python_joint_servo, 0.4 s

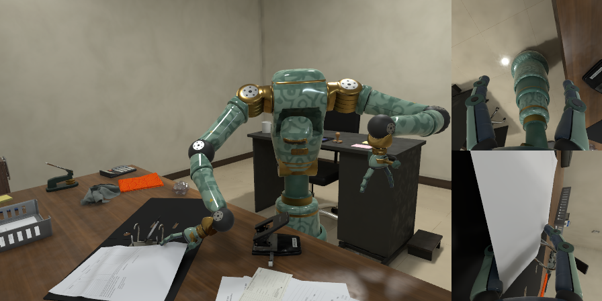R joints 50 43 -83 68 12 -91 130, 404 -409 777, 11 -88 -46, 5 -46 89, 32, tips 0 -17 101, 0 26 102. L joints 61 61 -67 127 -107 94 -7, 313 181 914, 0 0 -100, 34 -94 0, 83, tips 0 50 96, 0 -49 97. Torso joints 387. Camera 1182 -168 1241, -97 -8 -23, -7 100 -6
right.servo_j([0.867, 0.756, -1.444, 1.179, 0.207, -1.592, 2.267])
right.gripper.move(0.032)
right.move_thumb(0.000, -0.017, 0.101)
right.move_index(0.000, 0.026, 0.102)
left.servo_j([1.059, 1.057, -1.167, 2.221, -1.860, 1.642, -0.127])
left.gripper.move(0.083)
left.move_thumb(0.000, 0.050, 0.096)
left.move_index(0.000, -0.049, 0.097)
torso.move(0.387)

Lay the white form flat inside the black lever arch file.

right.servo_j([0.865, 0.749, -1.446, 1.169, 0.210, -1.584, 2.265])
right.gripper.move(0.083)
right.move_thumb(0.000, -0.072, 0.081)
right.move_index(0.000, 0.049, 0.097)
left.servo_j([1.061, 1.054, -1.167, 2.214, -1.858, 1.644, -0.130])
